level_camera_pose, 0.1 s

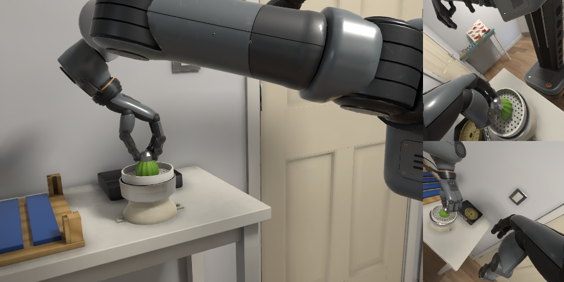R 108 31 830, 1 100 0, -57 1 82, 75, tips 16 1 124, 28 92 125, 6 92 124, -13 40 66. L -152 210 816, 1 100 1, -94 1 -34, 15, tips 18 -33 122, 25 -69 125, 6 -59 122, -14 -62 121. Base. Camera 344, -1 22 97, 100 4 0
R527508457501600500443501582075t500500500i500500500m500500500r500500500 L462552454501600501406501466015t500500500i500500500m500500500r500500500 B500500500

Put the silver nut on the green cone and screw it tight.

Rt500501500 L463552454501600500401501488000t505464481i498528488m500500501
